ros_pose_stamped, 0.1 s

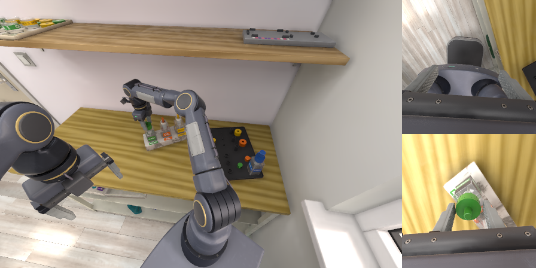R 614 -370 158, 0 0 -100, 45 -89 0, 49. L 308 -25 369, 0 0 -100, 0 -100 0, 110. Base. Head -54 47. Camera 20 -66 730, 40 -55 -74, -81 -59 0
right_pose: {position: {x: 0.6135, y: -0.3702, z: 0.1578}, orientation: {x: -0.973, y: -0.232, z: 0.002, w: 0.000}}
right_gripper: {position: 0.0493}
left_pose: {position: {x: 0.3080, y: -0.0253, z: 0.3686}, orientation: {x: -1.000, y: 0.000, z: 0.001, w: 0.001}}
left_gripper: {position: 0.1100}
base: {forward: 0.0000, left: 0.0000, turn_left: 0.000}
head: {pan: -0.941, tilt: 0.827}

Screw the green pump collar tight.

right_pose: {position: {x: 0.6140, y: -0.3703, z: 0.1577}, orientation: {x: -0.890, y: -0.457, z: 0.003, w: 0.000}}
left_pose: {position: {x: 0.3081, y: -0.0252, z: 0.3686}, orientation: {x: -1.000, y: 0.000, z: 0.000, w: 0.000}}
base: {forward: -0.0001, left: -0.0002, turn_left: 0.000}
head: {pan: -0.939, tilt: 0.827}
